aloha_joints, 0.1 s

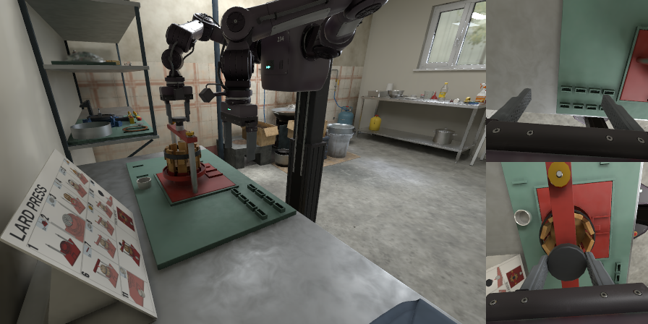R joints 108 7 -118 72 -70 25 65, 555 -38 292, 0 0 -100, -100 0 0, 56. L joints 112 53 -124 92 -73 12 128, 503 332 265, 0 0 -100, 0 -100 0, 110. Torso joints 863. Base. Camera 785 830 451, -48 -80 -36, -86 51 0
[1.950, 0.923, -2.166, 1.614, -1.273, 0.213, 2.227, 1.00, 1.885, 0.127, -2.068, 1.259, -1.221, 0.433, 1.132, 0.51, 0.863, 0.000, 0.000, 0.000]

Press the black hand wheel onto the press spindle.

[1.952, 0.919, -2.165, 1.611, -1.277, 0.217, 2.226, 1.00, 1.884, 0.126, -2.086, 1.271, -1.202, 0.434, 1.143, 0.42, 0.861, 0.000, 0.000, 0.000]
